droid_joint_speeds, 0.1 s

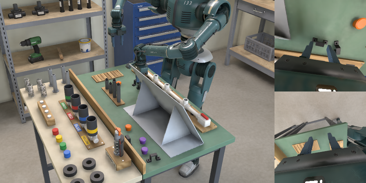R joints 91 97 -111 133 -103 76 -37, 269 -380 151, -1 0 -100, -96 27 1, 50. L joints 70 9 -99 87 70 -78 64, 401 -27 55, 1 1 -100, -31 -95 -1, 46. Torso joints 489. Base. Camera 1554 1145 997, -59 -61 -52, -72 69 1

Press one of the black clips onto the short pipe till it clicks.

[0.00, 0.00, 0.00, 0.00, 0.00, 0.00, 0.00, 0.55, -0.09, -0.02, -0.10, -0.16, -0.03, 0.19, -0.07, 0.58, -0.001, 0.000, 0.000, 0.00]
